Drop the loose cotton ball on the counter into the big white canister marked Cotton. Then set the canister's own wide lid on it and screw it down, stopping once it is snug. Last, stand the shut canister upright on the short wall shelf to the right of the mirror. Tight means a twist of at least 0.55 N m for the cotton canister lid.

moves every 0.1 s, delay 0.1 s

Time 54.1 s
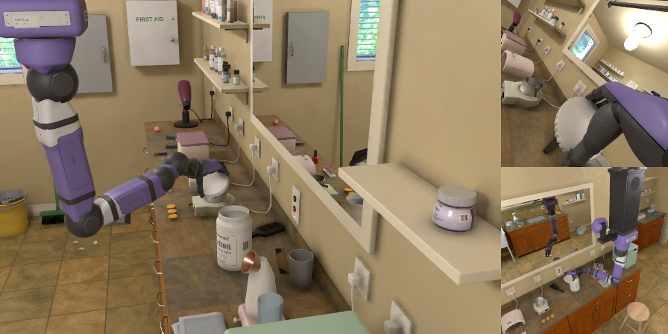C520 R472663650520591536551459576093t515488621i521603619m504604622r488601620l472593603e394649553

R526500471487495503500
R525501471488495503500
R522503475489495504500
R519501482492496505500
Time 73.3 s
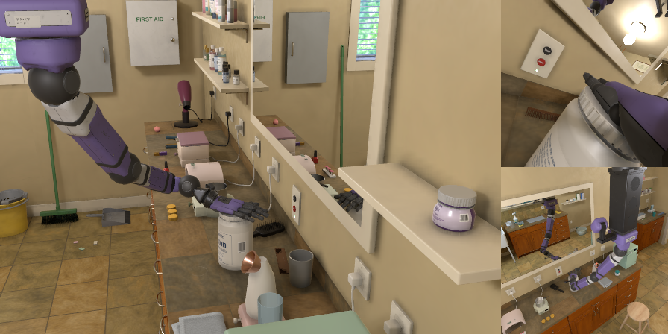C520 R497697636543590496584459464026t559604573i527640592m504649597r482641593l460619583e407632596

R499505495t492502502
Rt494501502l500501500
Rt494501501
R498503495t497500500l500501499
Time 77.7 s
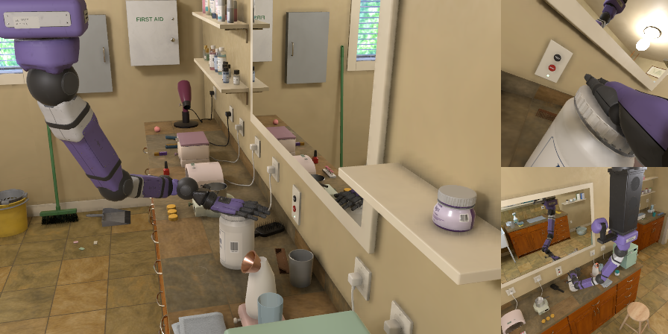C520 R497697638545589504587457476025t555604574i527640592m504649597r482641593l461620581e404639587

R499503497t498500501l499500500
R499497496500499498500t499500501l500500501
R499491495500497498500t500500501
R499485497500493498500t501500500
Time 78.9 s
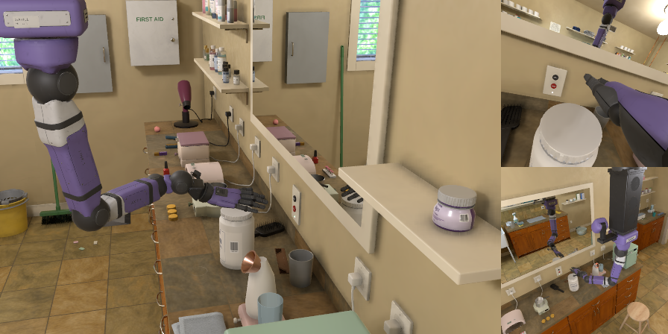C520 R492680630533584543594472482026t556604574i527640592m504649597r482641593l460621580e391649554

R491484481522501509500
R491486482520501509500
R492487485518501508500
R494490489514500506500
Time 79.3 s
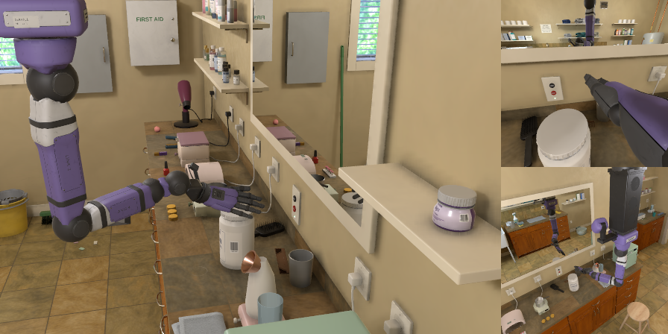C520 R487672623524571566596491474026t556604574i527640592m504649597r482641593l460621580e382650544

R495494493509500504500
hold
hold
hold
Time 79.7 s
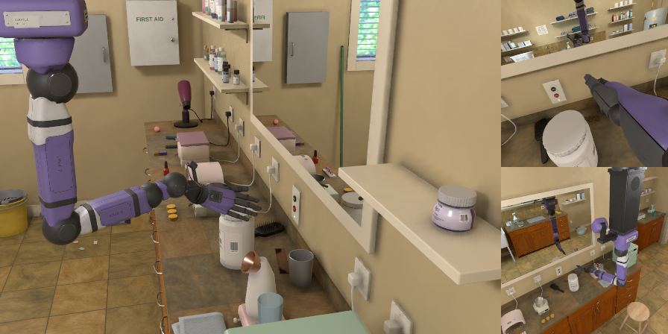C520 R486670621521565573596499473026t556604574i527640592m504649597r482641593l460621580e380650542

R500500500
hold
Rt512493503i499499501m500500501
Rt529466515i497496503m500496503r501499501l501500500
Rt524432532i496494505m500492505r502497503l503501499
Rt492406537i496493505m500486505r504494505l505502498
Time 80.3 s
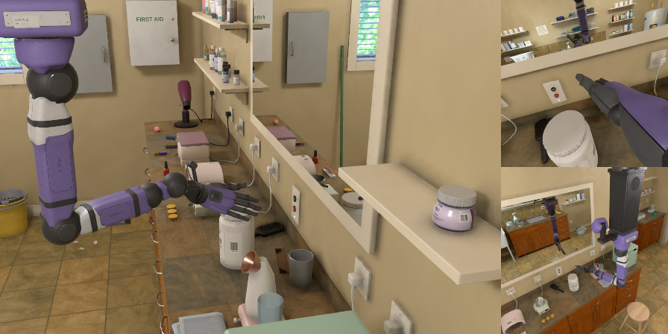C520 R486670621521565573596499474053t582572590i524636595m504645600r483640594l461621580e380650542

Rt447399521i497494503m500488502r504496503l506503497
Rt436424500l505502497
R500500500501500500500t456457489m500496500r501497502
Rt480483490
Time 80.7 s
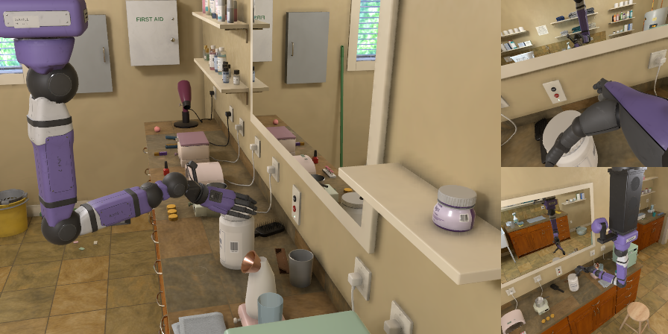C520 R486669621521564574596499474093t523468611i521630599m504633603r487635598l467624577e379650542

R500501500t492500498i500497504m500495504r500492506l502498503
R502506505t496504500i500495505m500494505r500493506l502497505
R504512511i500496504m500495505
R505516516i500499501m500499501l501498503
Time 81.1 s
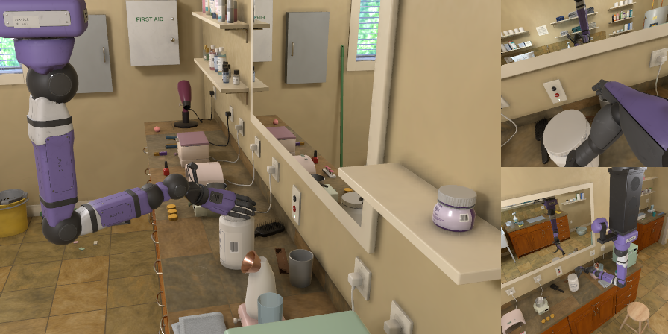C520 R486672623521564574596499474093t515468608i521626603m504627607r487627605l469621581e381650543

R505519517500500501500t500508505i500497502m500498501
R505519517t500501500i500499501m500499500
R505518517t500499499i500499501m500499501
R504515514
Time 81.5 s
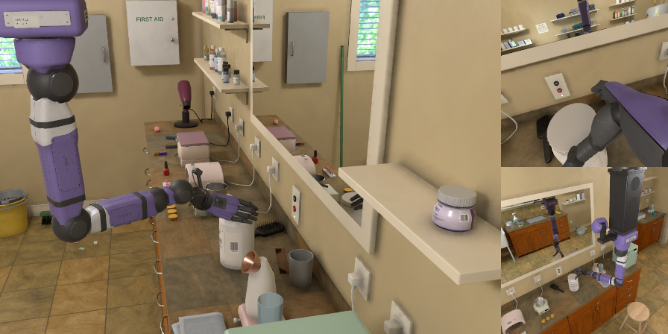C520 R489680631520564574596500474093t514471610i521625604m504626608r487627605l470620582e386650547

R503511511
R502507508
R502504505
R501502502
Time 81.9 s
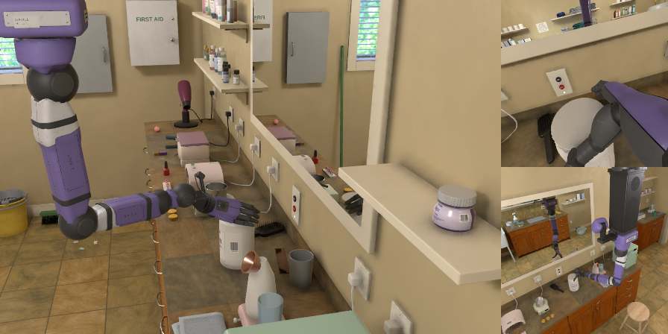C520 R490684634520564574596500474093t514469609i521625604m504626609r487627605l470620582e388650549

hold
hold
Rt501503504i500493506m500492506r500491507l502493507
Rt501509508i500488509m500488509r500487510l502490510
Rt500512508i500488509m500488509r500487509l502490509
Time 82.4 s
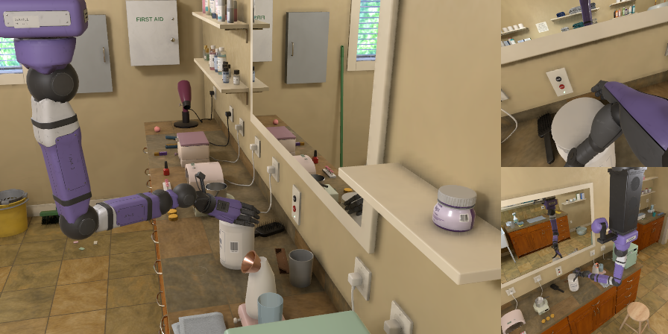C520 R490684634520564574596500474093t515471611i521621608m504622612r487622609l471616586e388650549

Rt500512506i500488508m500488508r500487508l501491507
Rt500501502i500488507m500488506r500487505l500490508
R500501500t499492494i500488505m500488503r500489503l500490507
Rt500499499i500497500m500501499r500499501l500497503
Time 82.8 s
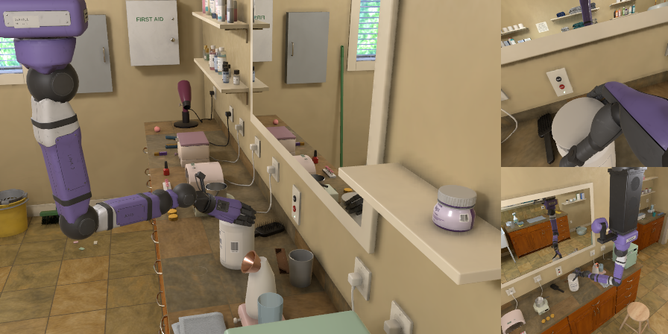C520 R490684634521564574596500474093t515481619i521607618m504606622r487605619l472603597e388650549

Rt501513505i499495501m500501499
Rt501522508i499491501m500499499
Rt501519506r500497501
Rt500519505i499481506m500490503r500496501l500497502
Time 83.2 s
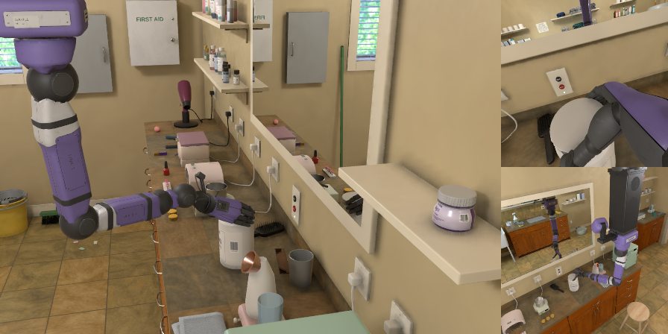C520 R490684634520564574596500474093t516486621i521605617m504604621r487606619l472602598e388650549

Rt498528502i500478506m500488502r500496501l500492504
Rt498529502i500477506
hold
Ri498477505
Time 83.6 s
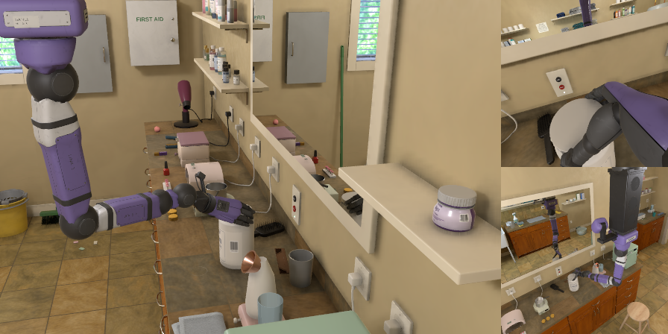C520 R490684634521564574596500473093t516487621i523604619m504601623r487603620l472594602e388650549

Ri498478505
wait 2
R499501501
R499500501
R499498501
R500496500
R500493500
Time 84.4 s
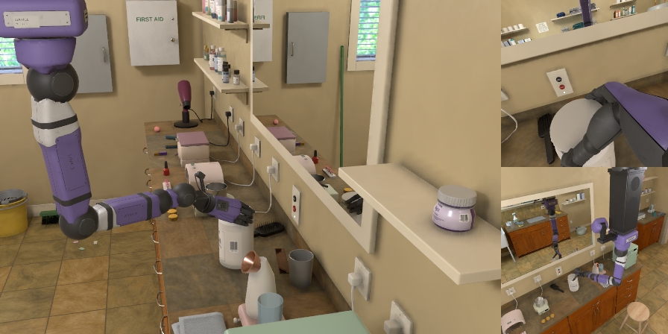C520 R490683634520564574596500474093t515487621i522604619m503600623r487603620l472594602e388650549

R501489500
R501487500
R501485500t502528502i498478504m502490501r500497501
R500487500
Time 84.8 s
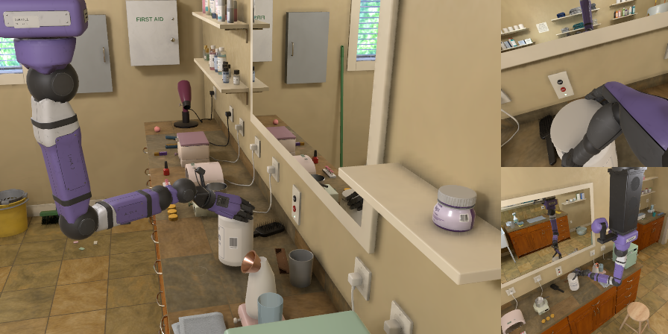C520 R490678634520564574596500474093t514487621i522604619m503601623r487603620l472594602e388650549

R500492500
R500497500
hold
hold
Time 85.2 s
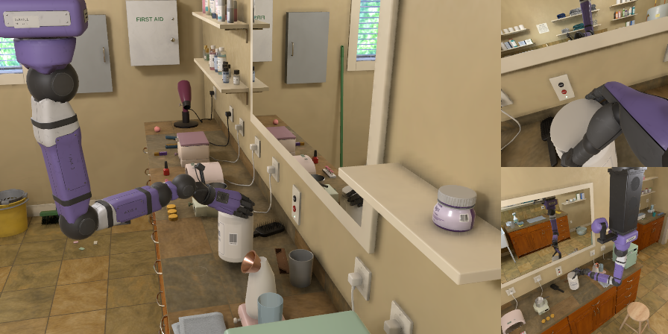C520 R490676634520564574596500474093t515487621i522604619m503601623r487603620l472594602e388650549

R505486494501500500500
R510471487502500499500
R514460482503499498500
R514456480503499498500
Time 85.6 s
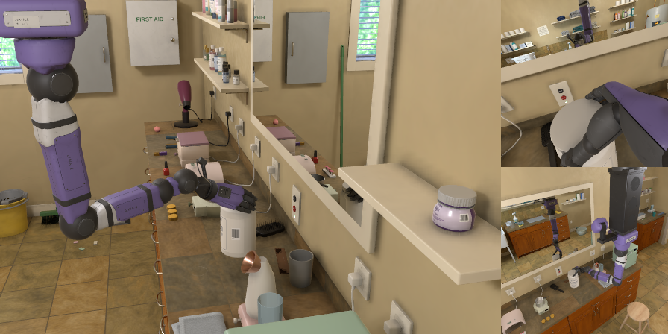C520 R493666630521562576597499474093t516487621i522604619m503601623r487603620l472594602e388650549

R516454477503500498500
R517455475503501497500
R518458469503503497500t500527502r500497501
R519462462502504498500
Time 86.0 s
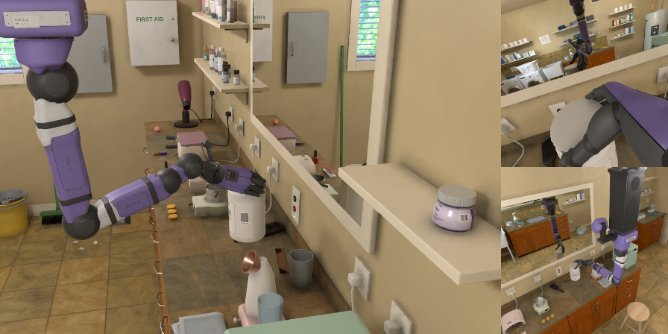C520 R500647619525558578596497472093t516487621i522604619m503601623r487603620l472594602e391650549

R519465457501504498500
R520466454501505497500
R520468453501506497500
R520469453501506498500
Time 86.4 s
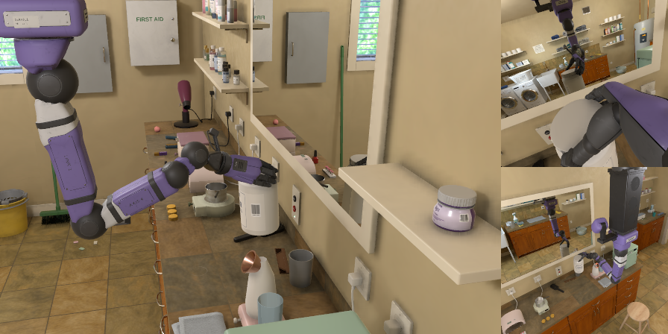C520 R509632599533556576593493465093t516487621i522604619m503601623r487603620l472594602e399649548

R518472451501506498500
R515476448501507498500
R511483446500509499500
R509487444500510499500
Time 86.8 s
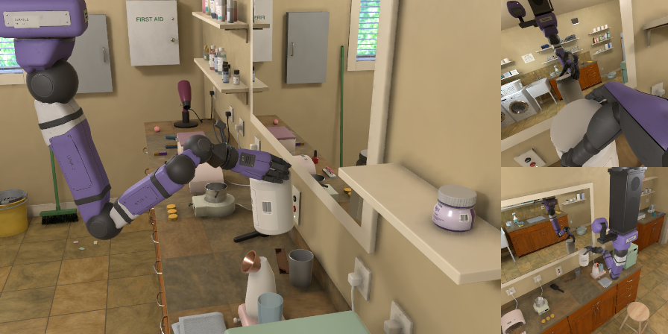C520 R516622576543554572588491454093t515487621i522604619m503601623r487603620l472594602e409647543

R507489442500511499500
R507490441500512498500
R506491442500512498500
R506491442500511499500t499526502i497477504m503490500r500496501
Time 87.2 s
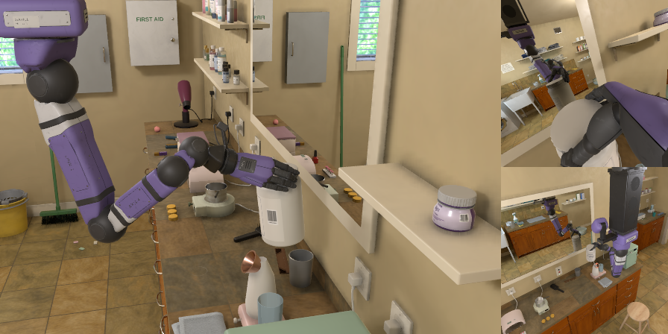C520 R519618550556553564579490439093t515487621i522604619m503601623r487603620l472594602e411646536

R506489441500511499500
R506490441500512499500
R505489442500512499500
R504486442499512499500
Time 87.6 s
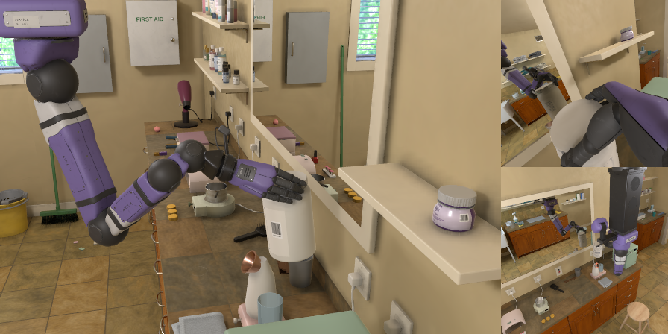C520 R522613524567552554567489427093t515487621i521604619m504600622r487603620l472594602e415643528

R502482443499511499500
R500480444500511499500
R499478443500511499500
R498478444500511500500
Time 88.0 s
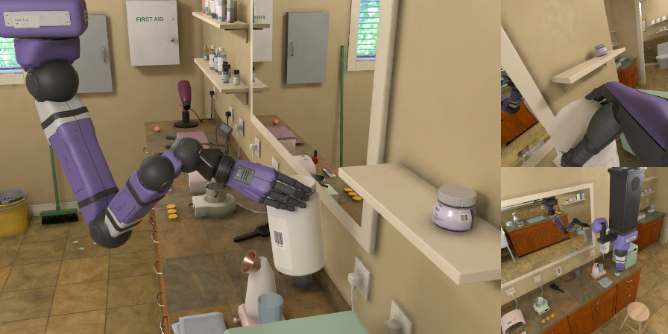C520 R523605499575551542554487417093t515487621i521604619m504600622r487603620l472594602e420638517

R499477444500511500500
R500477445500510500500
R502474447500509500500
R505470449499509500500
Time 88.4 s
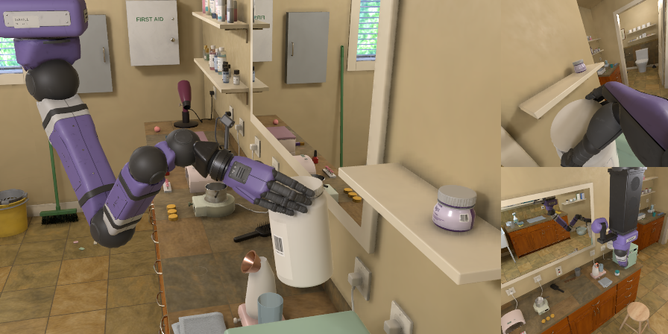C520 R523595475580551530541488410093t515487621i521604619m504600622r487603620l472594602e425629504

R509467451499508500500
R510465452500507500500
R511461454500506500500
R511459457500506500500
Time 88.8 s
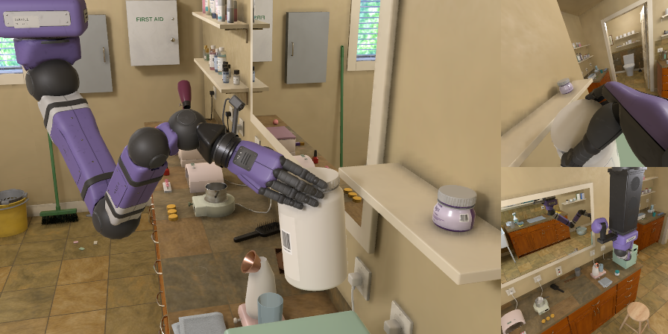C520 R527580454583552522532488406093t515487621i521604619m503600622r487603620l472594602e432615491

R511455463501505501500
R511451470501504502500
R512446477501502502500
R512445483501501502500t499525502r500495501
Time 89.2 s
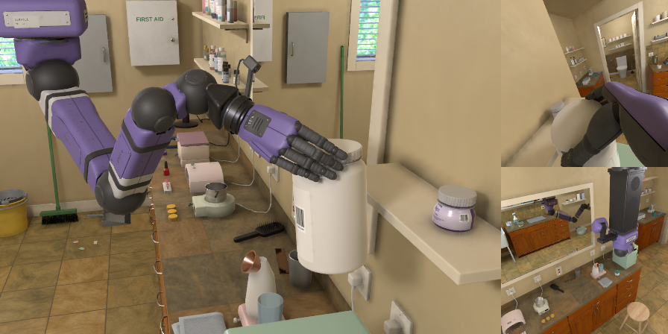C520 R532560440583553518527490404093t515487621i521604619m504601622r487603620l472594602e439593479

R515448490502500503500
R520455497503499504500
R524464506503498505500
R525472511503497505500
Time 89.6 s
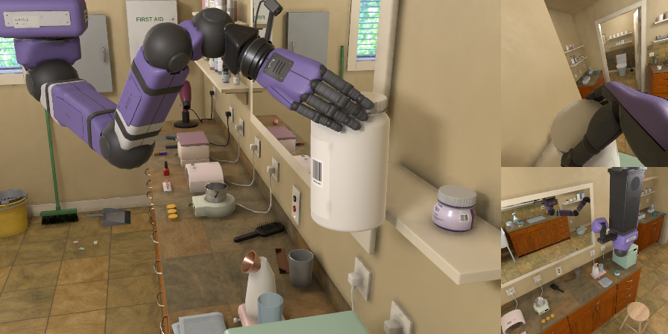C520 R540540438579557522529496405093t515487621i521603619m504600622r487602620l472594602e446567476

R520481511502497504500
R513488507501498502500
R506495503501500501500
hold
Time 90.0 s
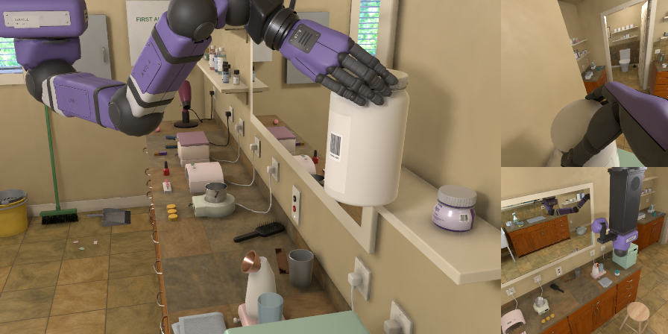C520 R546535442576560526532500405093t515486621i521603619m504600622r487602620l472594602e449556479

R500499501
hold
R501500501r500494502
R509501508500498499500
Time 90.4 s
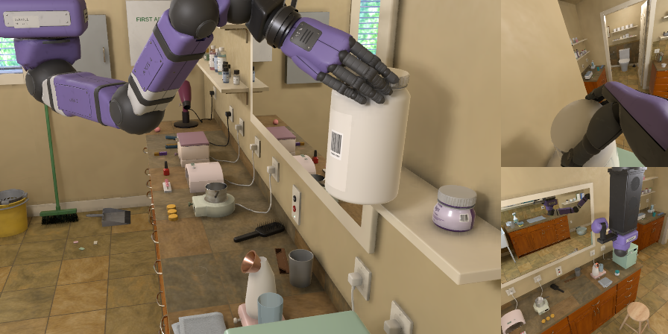C520 R546535442576560525532500405093t515486621i521603619m504600622r487602620l472594602e450557479

R518502516500496499500
R526504523500495499500
R529505526500494499500
R529506527500494499500
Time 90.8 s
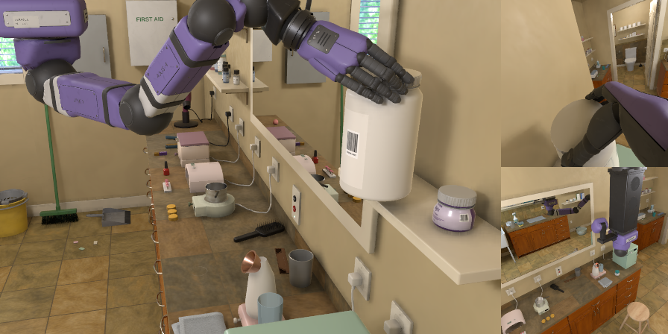C520 R556537451574559531539499408093t515486621i521603619m503600622r487602620l472594602e455558484

R528505526500495499500
R525507523500495500500
R520508519500496500500
R514509514500498499500
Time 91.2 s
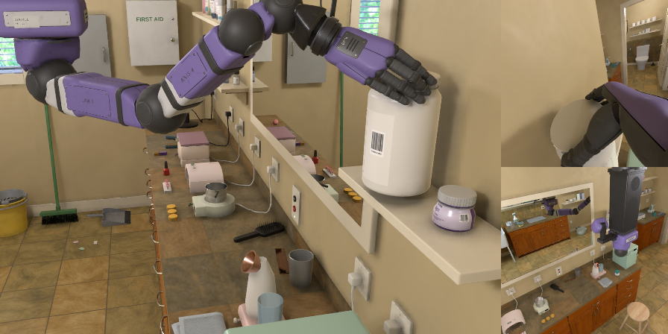C520 R567540461572559537546499411093t515486621i521603619m504600622r487602620l472594602e460560490

R510511510500498499500
R506510505t499524502r500495501
R503509502
R501507501
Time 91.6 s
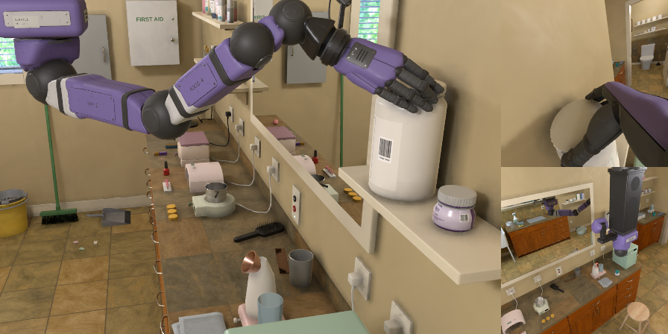C520 R570544464572558538548498412093t516486621i521603619m504600622r487602620l472594602e461564492

R500508500
R500508500501500501500
hold
Rt495524502m502492501r499494502
hold
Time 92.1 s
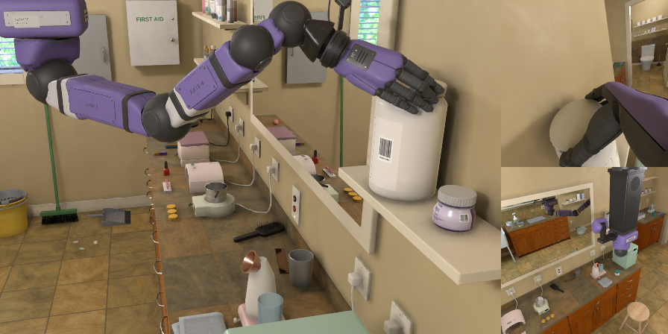C520 R570544464572558538548498412093t517486621i522603619m505600623r488602620l472594602e461565492

R500507500t495530502i497474505m502490501r499493502
R500504499t496544499i497467504m502485500r499492502
R500502498t496546499i497465504
R501502499t497547499r500492502
Rt497535502i497475504m502489500r500494502
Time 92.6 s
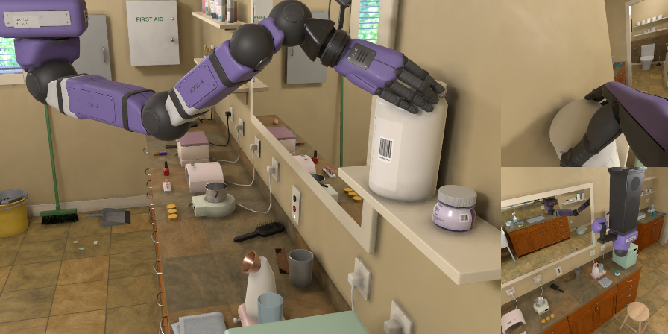C520 R570544464572558538548499412093t516486621i522603619m504599623r487601621l472594602e461563492

Rt499512502i499492502m501496500r500498501
Rt500499499i500501500m500501500r500501500l500501500
Rt500498498i500502499m500502500r500503499l500502499
Rt499497497i500502498m500503500r500503498l500503499
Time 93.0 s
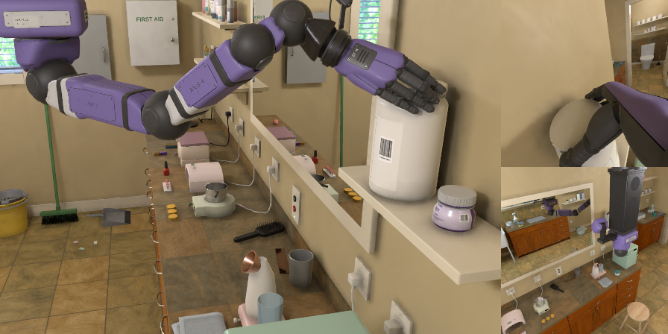C520 R570544464572558538548499412093t517484620i523606618m504601622r488604620l472595602e461563492

Rt499497497i500504497m500504500r500504498l500503498
Rt499491495i499511493m500515493r500513493l500515490
Rt500488492i499513490m500515491r500514491l500515489
Rt499491495i499509493m500512492r500512492l500512491
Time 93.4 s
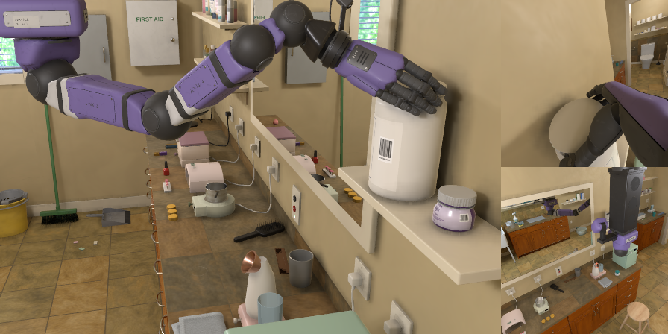C520 R570544464572558538548499412093t516476615i522616612m504615617r487616614l472608594e461563492

Rt499496498m500507495
R499499499t502499499i499504497m500506496r500505496l499505495
R494499497t501492493i500511490m500512490r500508492l497511487
R488498494499500499500t501491492i500510491l497510488
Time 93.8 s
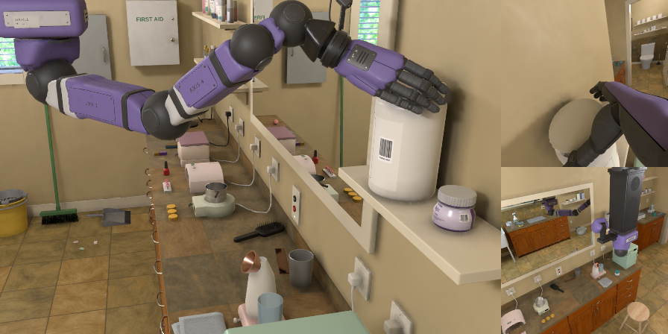C520 R569544463572558538548499412093t515469611i521624605m504625609r487625607l470617585e460563491

R482497490499500498500t500493493r500508493
R478496488498500496500l499503496
R472496486497500495500m500501499
R468496485496500494500
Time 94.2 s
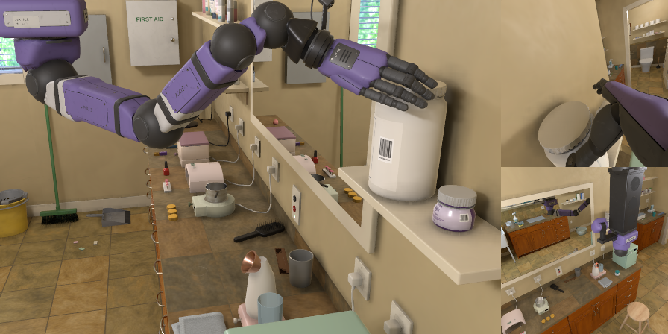C520 R560542459575556536547493412093t515463605i522630599m504632603r487632600l468624577e456568486

R469495484496500493500
R473496486496499493500
R480497490497499494500
R487498494498500496500
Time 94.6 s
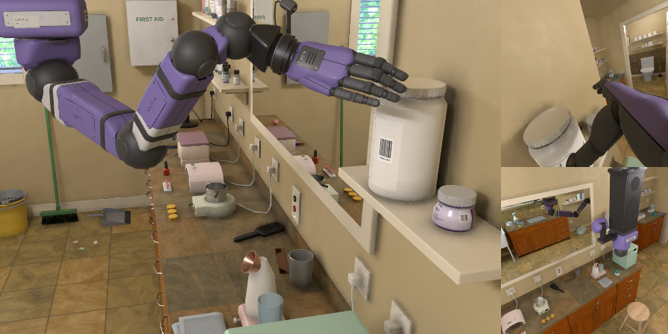C520 R548540453580550533546484413093t515463605i522630599m504632603r487632600l468624576e448576481

R494499497
hold
hold
hold
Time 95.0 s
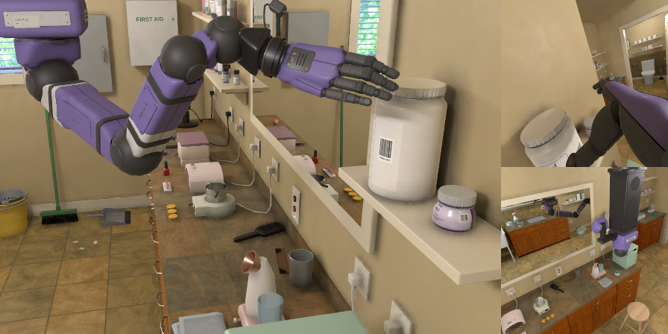C520 R547540452581549532545482413093t515463605i522630599m504632603r487632600l468624576e447577480

hold
hold
hold
hold
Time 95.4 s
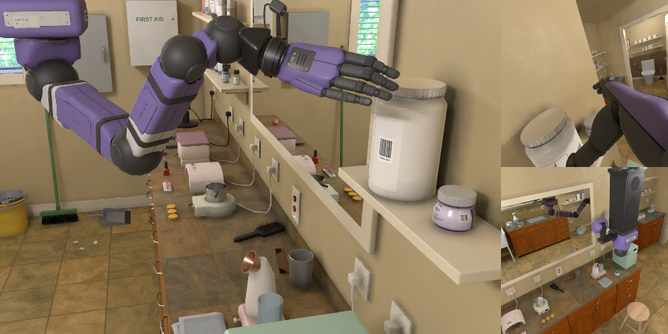C520 R547540452581549532545482413093t515463605i522630599m504632603r487632600l468624576e447577480

hold
hold
hold
hold
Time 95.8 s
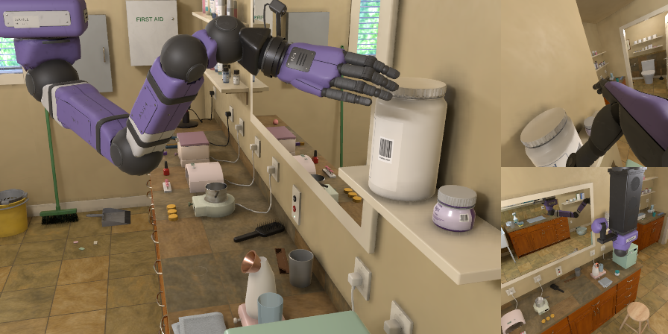C520 R547540452581549532545482413093t515463605i522630599m504632603r487632600l468624576e447577480

done
